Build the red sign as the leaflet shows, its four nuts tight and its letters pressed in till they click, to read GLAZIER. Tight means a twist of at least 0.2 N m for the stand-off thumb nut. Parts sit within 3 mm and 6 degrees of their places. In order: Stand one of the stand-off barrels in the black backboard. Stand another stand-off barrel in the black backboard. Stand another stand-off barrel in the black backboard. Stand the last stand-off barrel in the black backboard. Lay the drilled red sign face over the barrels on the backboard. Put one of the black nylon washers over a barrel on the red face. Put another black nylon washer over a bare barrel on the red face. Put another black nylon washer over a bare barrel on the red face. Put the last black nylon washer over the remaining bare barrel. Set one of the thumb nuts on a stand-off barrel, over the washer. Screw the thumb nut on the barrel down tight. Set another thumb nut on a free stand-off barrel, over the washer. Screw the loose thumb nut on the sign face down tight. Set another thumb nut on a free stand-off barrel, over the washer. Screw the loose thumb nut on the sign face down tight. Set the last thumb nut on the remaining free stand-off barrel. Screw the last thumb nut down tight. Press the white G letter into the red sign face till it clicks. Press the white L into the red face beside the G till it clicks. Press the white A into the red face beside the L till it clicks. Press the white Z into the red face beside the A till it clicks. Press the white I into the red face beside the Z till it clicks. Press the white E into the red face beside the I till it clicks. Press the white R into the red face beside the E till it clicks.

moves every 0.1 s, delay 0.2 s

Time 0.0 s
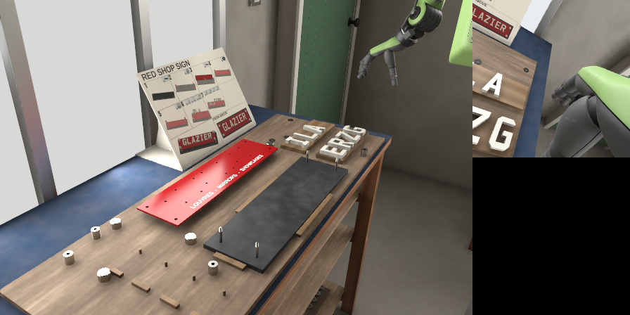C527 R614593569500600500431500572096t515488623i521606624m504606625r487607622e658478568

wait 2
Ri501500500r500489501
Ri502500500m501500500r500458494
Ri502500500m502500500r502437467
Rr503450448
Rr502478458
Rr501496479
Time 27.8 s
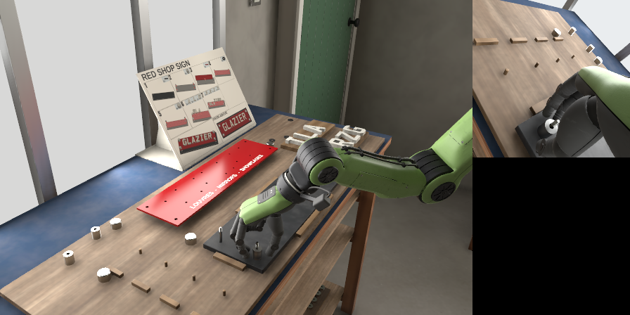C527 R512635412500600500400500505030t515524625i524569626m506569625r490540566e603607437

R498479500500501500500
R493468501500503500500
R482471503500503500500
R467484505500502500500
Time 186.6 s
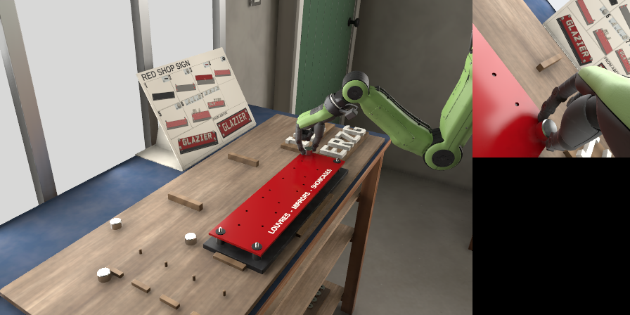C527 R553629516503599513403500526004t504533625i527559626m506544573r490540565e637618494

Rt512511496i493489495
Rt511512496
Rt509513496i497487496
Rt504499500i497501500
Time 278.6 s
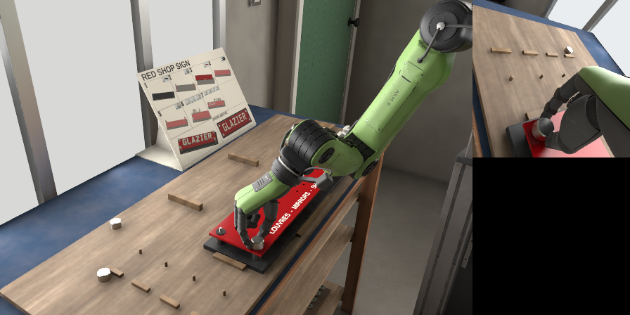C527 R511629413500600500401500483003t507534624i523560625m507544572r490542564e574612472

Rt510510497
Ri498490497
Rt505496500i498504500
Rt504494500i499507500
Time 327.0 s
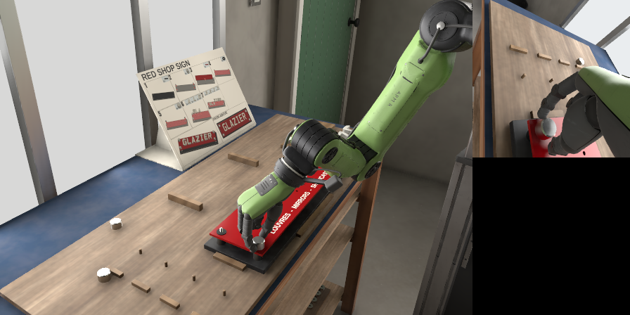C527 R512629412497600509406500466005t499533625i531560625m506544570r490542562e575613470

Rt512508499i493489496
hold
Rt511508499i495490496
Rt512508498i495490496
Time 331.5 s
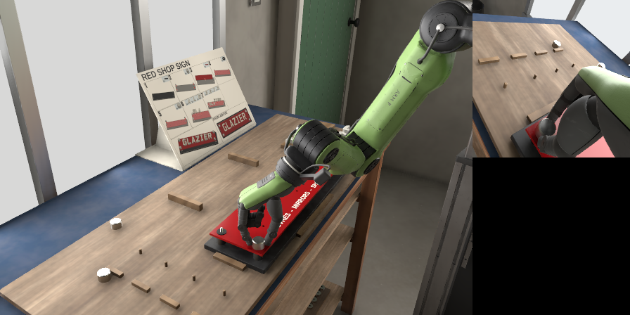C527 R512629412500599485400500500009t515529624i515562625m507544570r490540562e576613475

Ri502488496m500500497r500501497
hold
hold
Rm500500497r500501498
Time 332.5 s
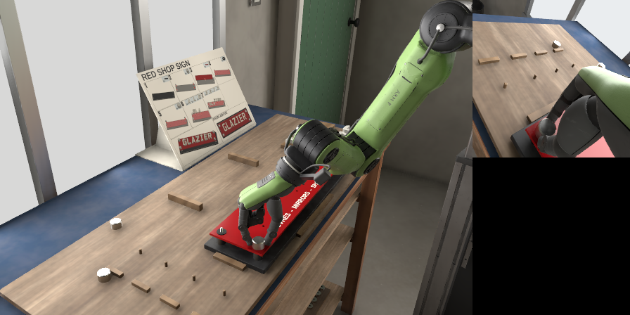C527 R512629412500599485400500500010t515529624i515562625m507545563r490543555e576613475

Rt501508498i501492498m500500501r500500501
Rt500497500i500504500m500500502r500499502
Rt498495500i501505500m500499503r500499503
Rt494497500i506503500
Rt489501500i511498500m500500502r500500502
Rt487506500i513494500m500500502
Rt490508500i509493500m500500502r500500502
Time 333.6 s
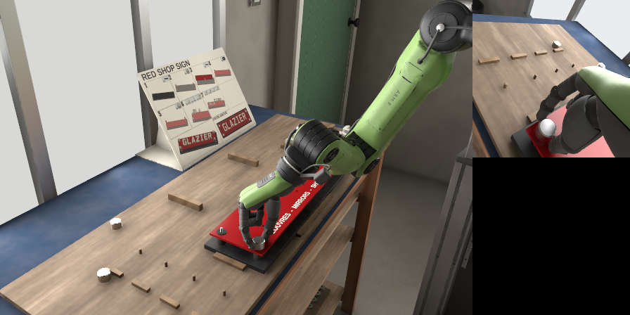C527 R512629412500599485400500500001t502535624i529558625m507544568r490542560e576613475

Ri494490496m500500501
Ri493489496r500499501
Rt511508498
Rt513509497i494489495
Rt514509497i494489495
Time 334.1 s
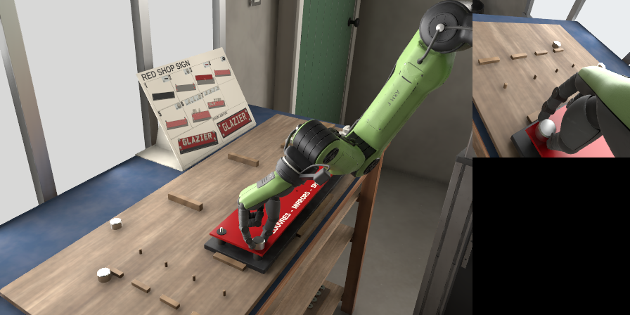C527 R512629412500599485400500500002t503535624i526558626m507544569r490541561e576613475

Rt515510497i494488495
Rt516510497i495488495
Rt516511497
Rt511495501i498502500
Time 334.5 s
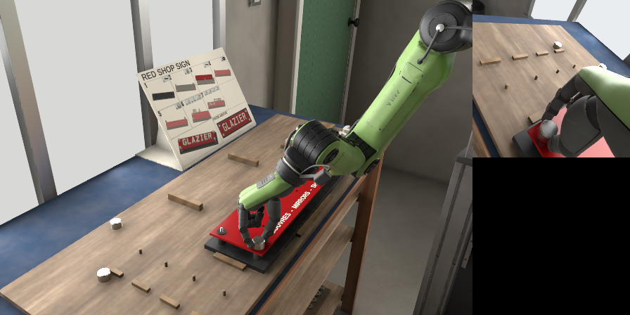C527 R512629412500599485400500500004t503534623i520561626m507544569r490541561e576613475

Rt509492501i498505500
Rt509491501i499506500
Rt501496500i502503500
Rt491500500i509500500
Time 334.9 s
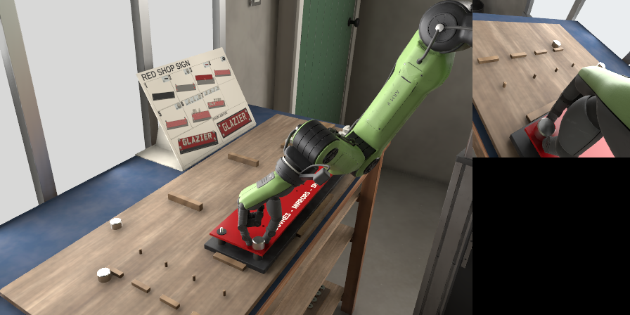C527 R512629413500599486400500500010t511528624i515564626m507544569r490541561e576613475

Rt485505500i513495500m500500501
Rt487507500i513493500
Rt494509500i506492499
Rt504511500i498489498
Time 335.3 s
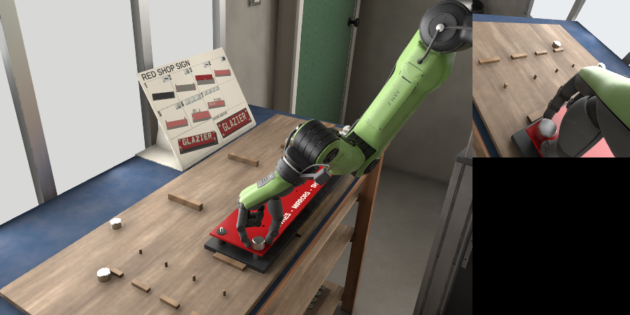C527 R512629412500599485400500500013t506526624i524565626m507544569r490541561e576613475

Rt510513499i493486496
Rt512508499
Ri494490496
Rt511507499i494490496
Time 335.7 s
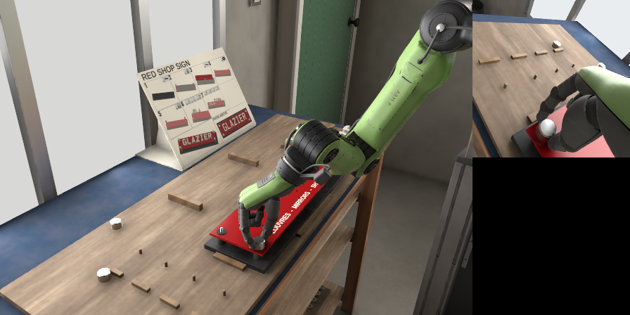C527 R512629412500599485400500500000t503535624i529557625m507544570r490541561e576613475

Rt511508498i493490495
hold
Rt513509497i494489495
Rt514509497i495489495
Ri495489495
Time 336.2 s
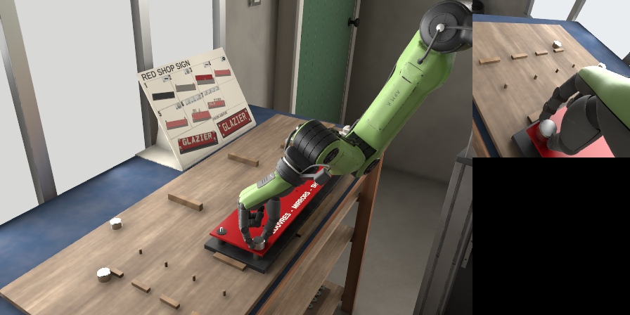C527 R512629412500599485400500500002t503534624i525558625m507544570r490541561e576613475

Rt515510497i495488495
Rt512511498
Rt510505499i498492497
Rt507495501i500501500
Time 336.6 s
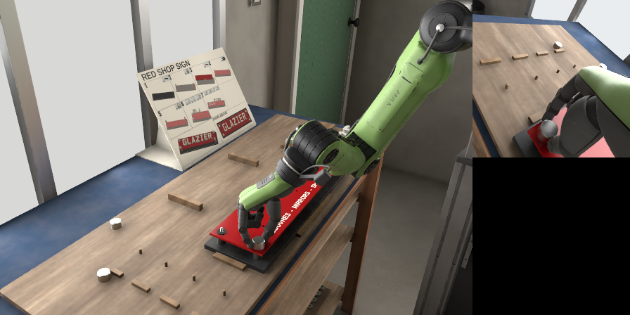C527 R512629412500599486400500500004t505533623i518561625m507544570r490541561e576613475

Rt506491501i501506500
Rt506492501
Rt504496500i500503500
Rt502498500i498501500
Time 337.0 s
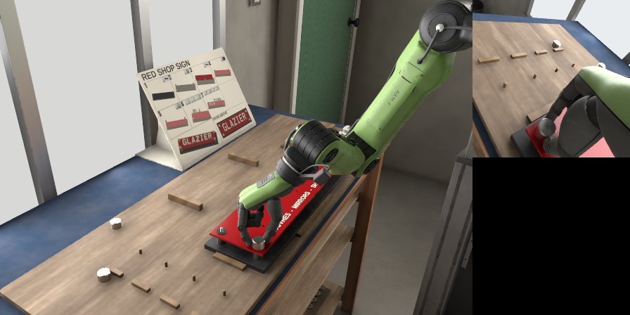C527 R512629412500599485400500500013t511527624i517565625m507544570r490541561e576613475

Rt502499500
Rt500501500i501500500
Rt501501500i500501500m500500502r500500502
Rt501501501i499502501m499500504r500499505
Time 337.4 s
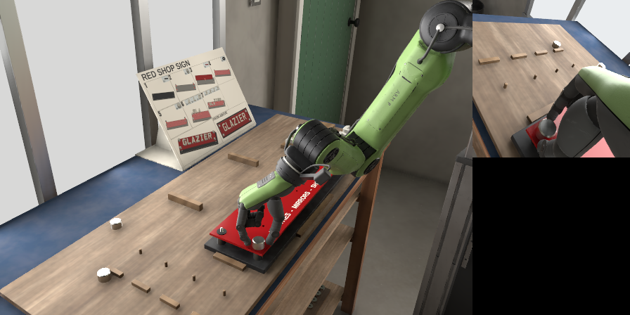C527 R512629412500599485400500500016t514525624i517567625m507544570r490541561e576613475

Rt501498501i498504501
Ri499503500
Rm500500501
hold
hold
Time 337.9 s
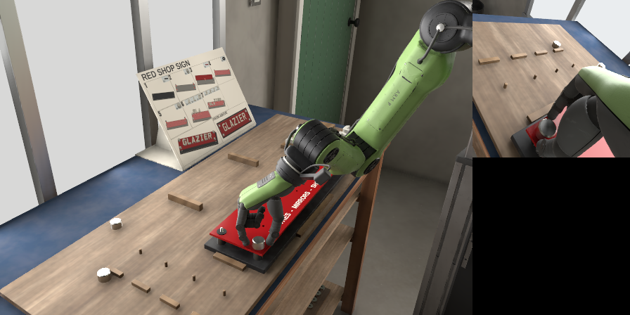C527 R512629412500599485400500500019t515523625i515570625m506544574r490540566e576613475

R500495500
R500486500501501500500
R494482505502505500500
R484484514502510499500
R477490521503514499500
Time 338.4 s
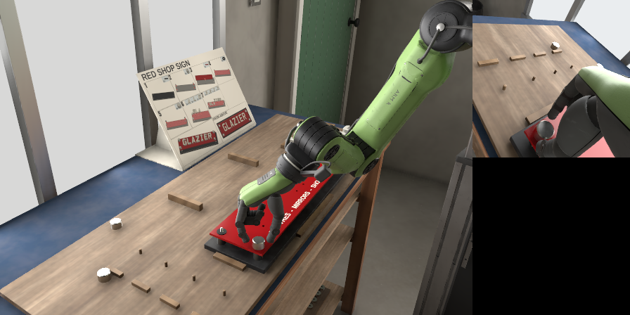C527 R512625413499599486400500502019t515523625i515570625m506544574r490540566e573611474

R473496524502516499500
R471499526502517500500
R471499527502517500500
R472499526503517499500
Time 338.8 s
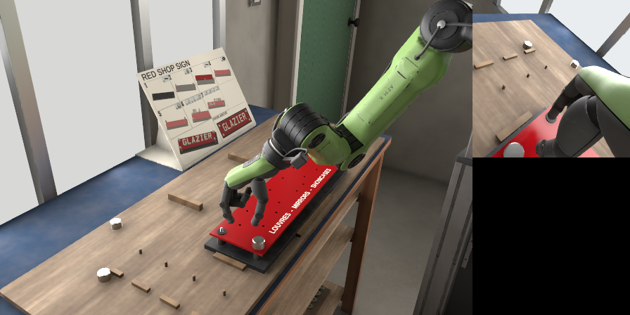C527 R501622422498599490403500524019t515523625i515570625m506544574r490540566e564606476

R472499527503517499500
R470499528502517499500
R469500529502517499500
R468500530502517499500
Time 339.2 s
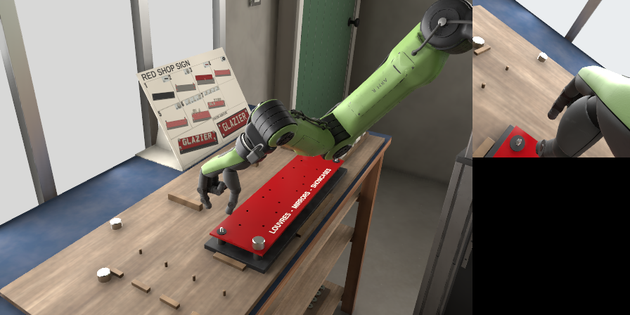C527 R489621434497600494412501548019t515523625i515570625m506544574r490540566e556600477

R465499533503516499500
R463499535503514499500
R462499536502512499500
R473499527501507499500
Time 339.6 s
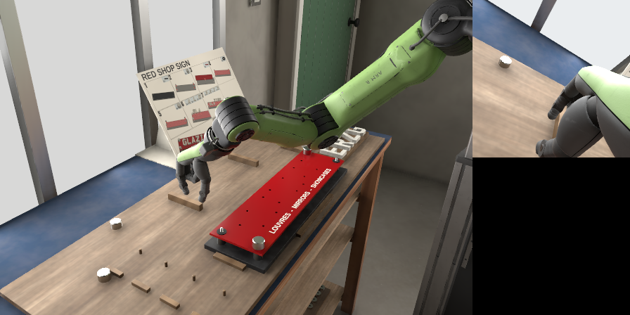C527 R476622445499600498426501567019t515523625i515570625m506544574r490540566e549595477

R489499512501502500500
hold
hold
hold
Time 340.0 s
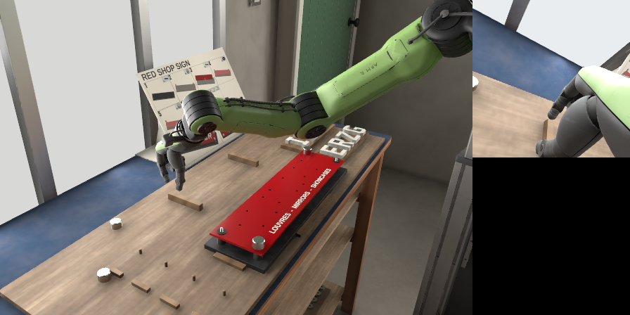C527 R464621456501600500434501575019t515523625i515571625m506544574r490540566e544588476

B505500502
B516500508
B531500514
B544501518
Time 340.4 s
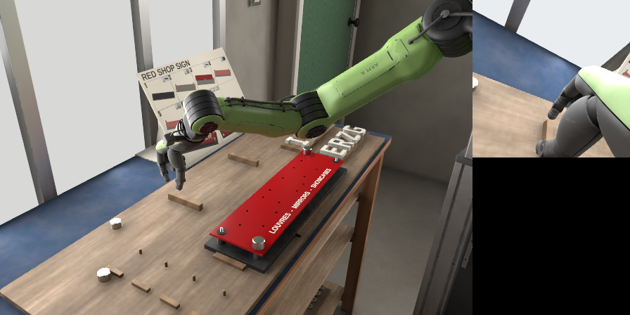C527 R464621456500600500433500575019t515523625i515571625m506544574r490540566e543588475

B553501521
B555501523
B553501523
B546500521
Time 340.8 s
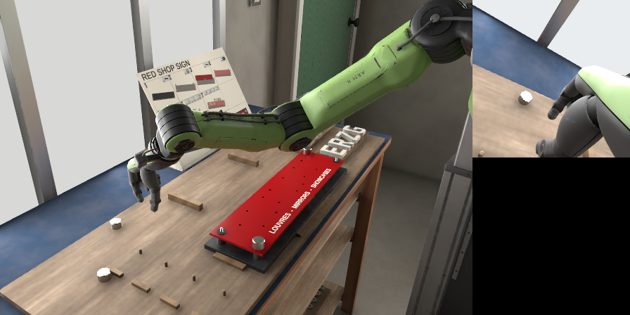C527 R449622426500600500428500570019t515523625i515571625m506544574r490540566e525588449

R501499500 B534500515
R501499502 B520500510
hold
hold
